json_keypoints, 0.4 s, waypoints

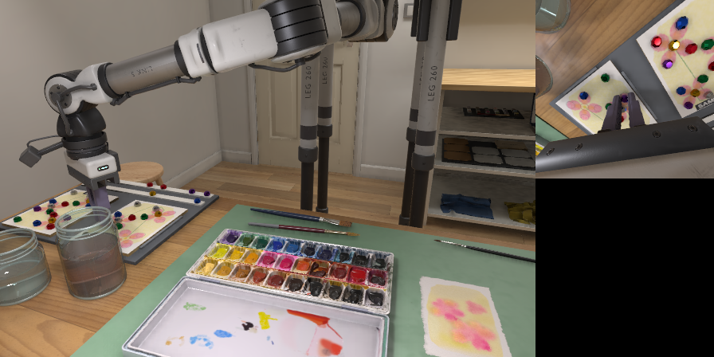R 668 -432 33, -1 1 -100, -48 -88 0, 12. Base. Camera 1180 48 350, -88 -28 -37, -29 96 -3
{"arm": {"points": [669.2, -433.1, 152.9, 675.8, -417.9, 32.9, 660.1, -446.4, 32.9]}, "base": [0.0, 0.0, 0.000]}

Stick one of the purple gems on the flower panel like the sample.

{"arm": {"points": [669.2, -433.2, 149.8, 672.9, -423.5, 29.8, 663.2, -441.0, 29.8]}, "base": [0.1, 0.2, 0.000]}
